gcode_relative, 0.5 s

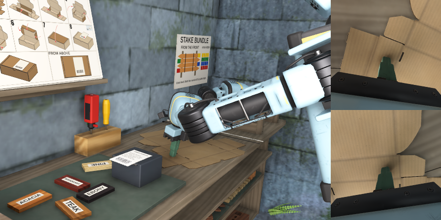R 603 -150 17, 17 0 -99, -11 -99 -2, 0. L 575 68 17, 20 -3 -98, -11 -99 1, 0. Base. Camera -92 1075 466, 56 -79 -23, -81 -59 6

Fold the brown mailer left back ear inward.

T1 G91 G1 X14.3 Y2.0 Z0.0 A-0.1 B0.0 C9.2 S0.0
T2 G91 G1 X-19.7 Y-5.3 Z4.0 A0.0 B0.0 C9.1 S0.0
